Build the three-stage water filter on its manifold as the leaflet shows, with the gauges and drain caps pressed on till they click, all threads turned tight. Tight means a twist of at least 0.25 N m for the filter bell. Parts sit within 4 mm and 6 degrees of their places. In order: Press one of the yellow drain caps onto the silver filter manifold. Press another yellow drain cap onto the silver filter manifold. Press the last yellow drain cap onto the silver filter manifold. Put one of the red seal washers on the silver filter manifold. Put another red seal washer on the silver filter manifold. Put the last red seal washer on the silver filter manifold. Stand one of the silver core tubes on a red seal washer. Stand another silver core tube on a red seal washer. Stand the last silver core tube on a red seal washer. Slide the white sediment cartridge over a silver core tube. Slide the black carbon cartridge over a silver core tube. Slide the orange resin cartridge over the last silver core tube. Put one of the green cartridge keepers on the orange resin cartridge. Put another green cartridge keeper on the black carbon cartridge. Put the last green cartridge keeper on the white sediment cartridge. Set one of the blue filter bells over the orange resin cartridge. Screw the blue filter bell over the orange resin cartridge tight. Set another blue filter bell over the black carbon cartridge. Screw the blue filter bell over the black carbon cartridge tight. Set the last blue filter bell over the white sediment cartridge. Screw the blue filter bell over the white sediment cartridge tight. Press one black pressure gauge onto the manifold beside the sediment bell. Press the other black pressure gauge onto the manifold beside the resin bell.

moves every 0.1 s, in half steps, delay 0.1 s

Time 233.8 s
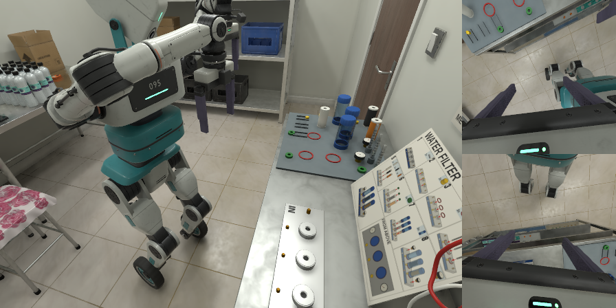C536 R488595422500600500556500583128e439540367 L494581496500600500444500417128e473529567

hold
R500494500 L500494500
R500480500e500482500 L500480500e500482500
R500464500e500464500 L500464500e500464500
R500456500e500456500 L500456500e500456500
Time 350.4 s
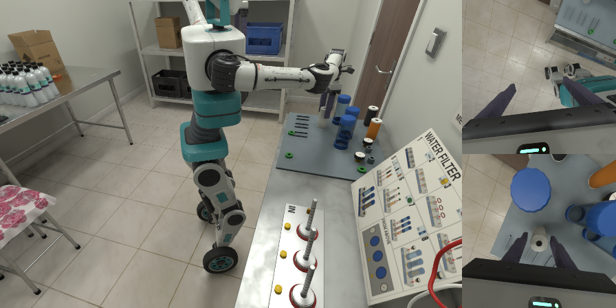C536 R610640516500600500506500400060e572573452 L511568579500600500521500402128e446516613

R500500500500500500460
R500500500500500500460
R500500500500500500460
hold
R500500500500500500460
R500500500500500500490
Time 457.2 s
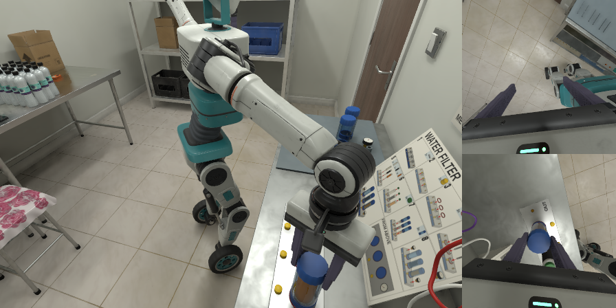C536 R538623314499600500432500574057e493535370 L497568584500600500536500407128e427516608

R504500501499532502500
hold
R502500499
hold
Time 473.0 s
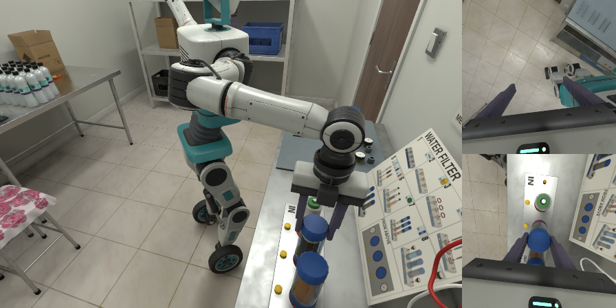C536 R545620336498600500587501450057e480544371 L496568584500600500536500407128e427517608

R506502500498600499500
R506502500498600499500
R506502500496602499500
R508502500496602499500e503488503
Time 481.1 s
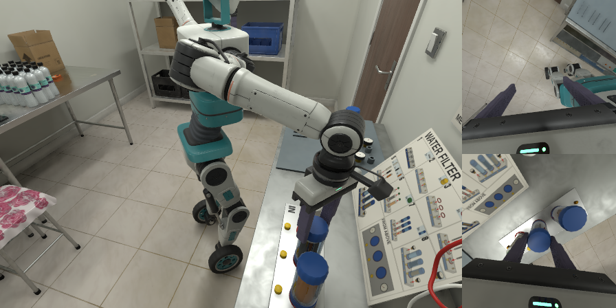C536 R545621337499600502409500459056e483536373 L496568584500600500536500407128e427516608

R507500496493608502500
R506500495495608503500e521472506
R506500495495608503500
R506500495495608503500e525472507
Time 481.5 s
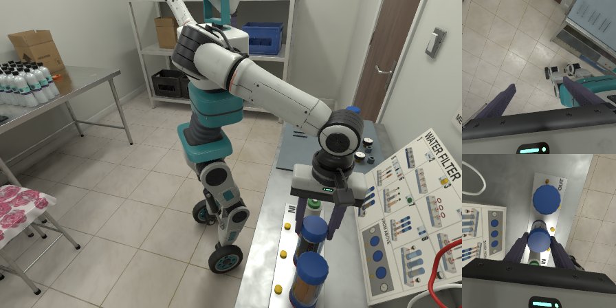C536 R545621336500600501407500537057e485530374 L496568584500600500536500407128e427516608

R505500497497608503500
R503500497497608503500
R503500497497600503514e527474508
R503500497498562501500
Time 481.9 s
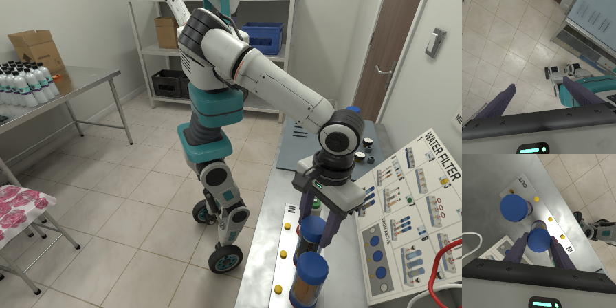C536 R545622336500600500462500592057e490524376 L497568584500600500536500407128e427517608

R502500499499524502500
hold
R500500500499494502500
R500500500500456500500
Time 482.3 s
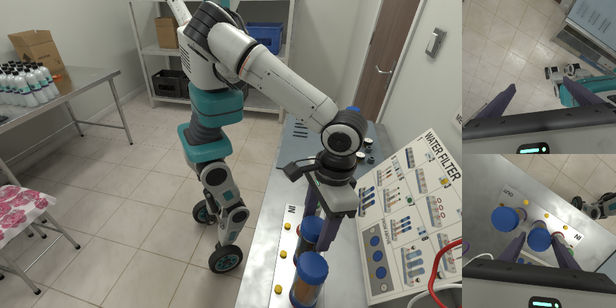C536 R546622336499600500489500599071e492523377 L497568584500600500536500407128e427516608

R500500500500416500500
R500500500499398502500
R500500500501394502500e480528490
R500500500502394501500
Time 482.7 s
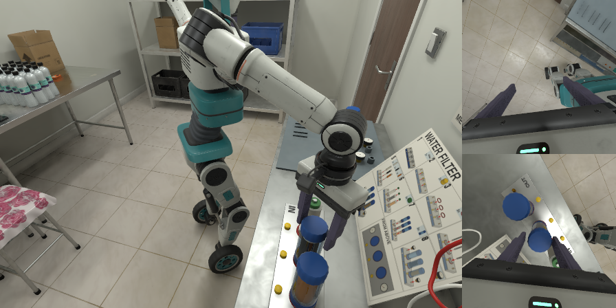C536 R545621336499600499440500580071e489525376 L497568584500600500536500407128e427516608

R501500498502396501500
R498500499500396500500e485524493
R500500500502396501500
R500500500502396501500
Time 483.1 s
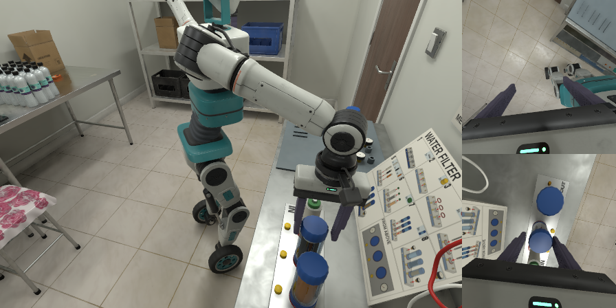C536 R546621336499600499401499513071e485531374 L497568584500600500536500407128e427516608

R500500500500394500500e487524494
R499500502500394500500
R500500500502396501500
R500500500501396502500e493524494
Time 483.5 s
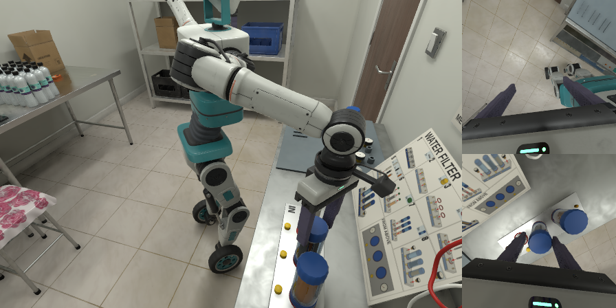C536 R546621336499600499422499438071e483536372 L497568584500600500536500407128e427516608

R500500500502394501500
R500500500502394501500
R498500499502396501500
R500500500502396501500e495518496
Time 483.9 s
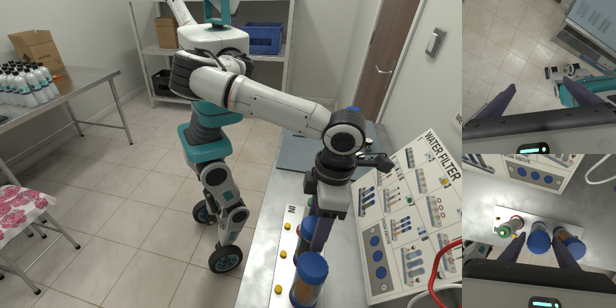C536 R545621336499600499490499400071e481541371 L497568584500600500536500407128e427516608

R500500500500394500500
R500502500502394501500
R500500500501396502500e501516496
R500500500499396502500
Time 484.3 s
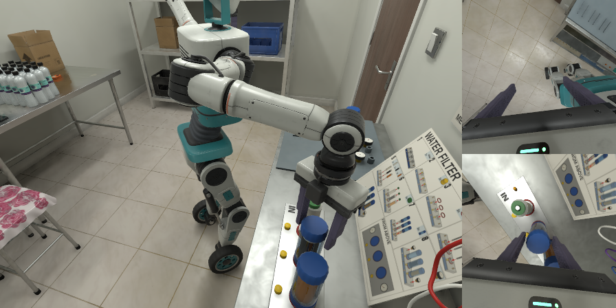C536 R545621336499600500565500424071e480544371 L497568584500600500536500407128e427516608

R502500501502394501500
R500500500502394501500e499514498
R500500500502394501500
R500500500502396501500
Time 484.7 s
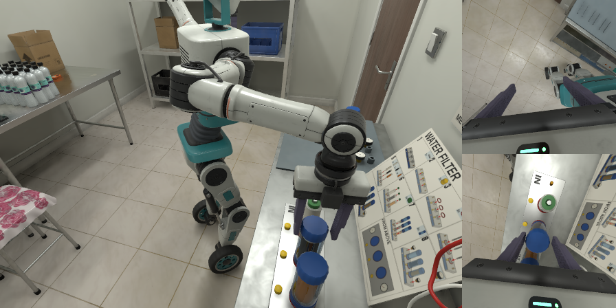C536 R546622336499600500600501503071e480548370 L497568584500600500536500407128e427517608

R500500500500402500460e499512498
R500500500500438500460
R500500500499476502460
R500500500499496502460
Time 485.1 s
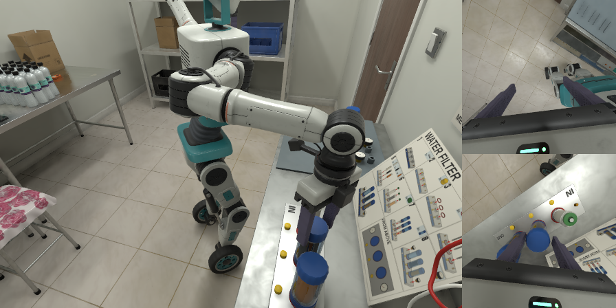C536 R545621336499600499582501557057e479549370 L497568584500600500536500407128e427516608

R503500503500500500490
R503500503500500500490
R503500503500500500490
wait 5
R503500503500546500500
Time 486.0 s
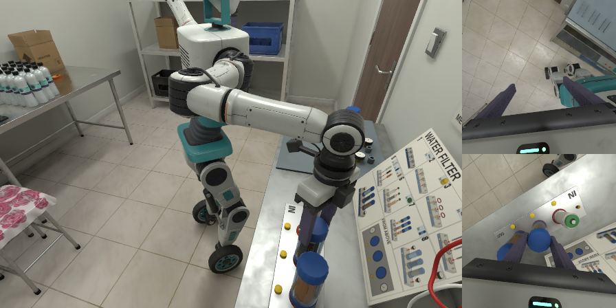C536 R545621336499600499581501558057e479549370 L497568584500600500536500407128e427516608

R503500503500590500500e506490500
R503500503498606499500
R505500504498608499500e502494501
R505500504498608499500
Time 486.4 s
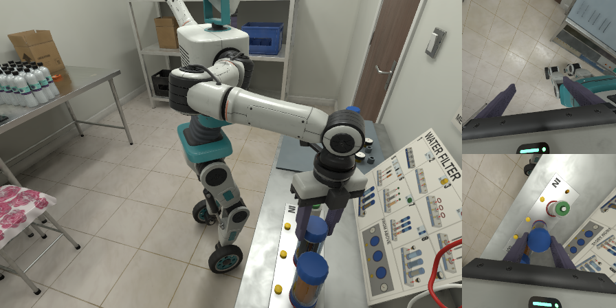C536 R545621336499600500600501510057e479547370 L497568584500600500536500407128e427517608

R506500502498608499500
R508500502498608499500
R508500502498606499500e506486502
R508500502496606499500e504490501
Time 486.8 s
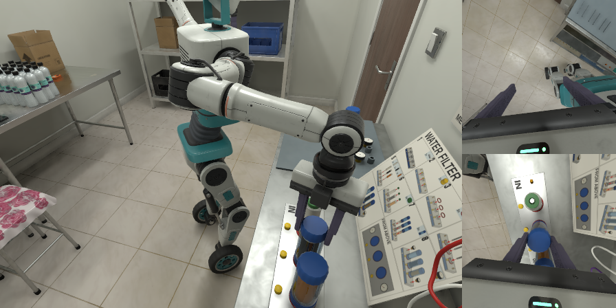C536 R544622336498600500576501435057e480545371 L496568584500600500536500407128e427516608

R508500500496608499500
R510500501496608499500
R510500501496608499500
R511500499497608497500e503486503
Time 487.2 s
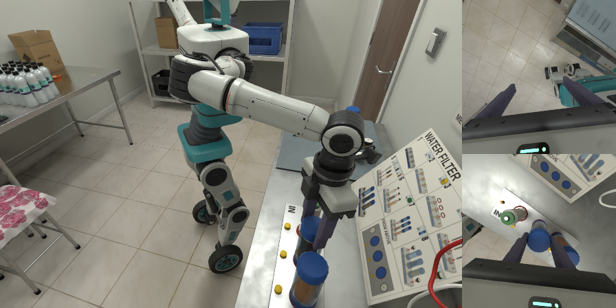C536 R544622336498600500506501400057e481542371 L496568584500600500536500407128e427517608

R509500498494608498500e503486503
R509500497494608498500e507480504
R509500497494608498500e509478505
R509500497494608500500e511476505
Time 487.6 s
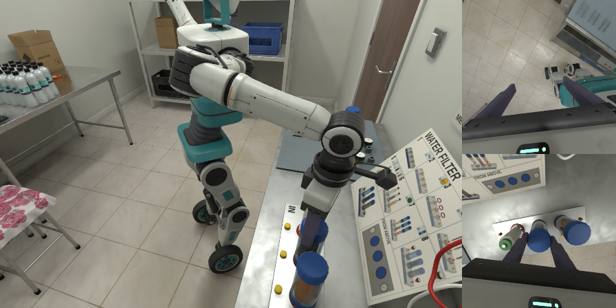C536 R544622336498600502426500433057e483537372 L496568584500600500536500407128e427517608

R507500496494608500500e511474505
R507500496493608502500
R507500496493608502500
R506500495495608503500e519474506
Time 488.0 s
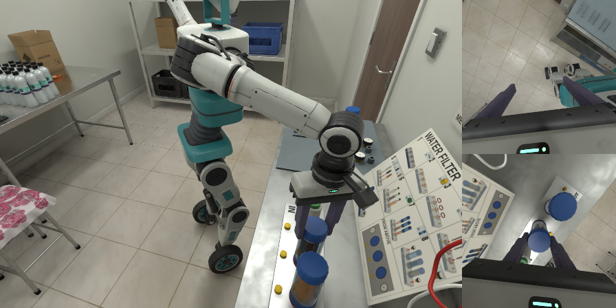C536 R545622336500600502400500497057e484534373 L496568584500600500536500407128e427516608

R506500495497608503500
R506500495497608503500
R505500497497608503500e525474507
R505500497498608501500
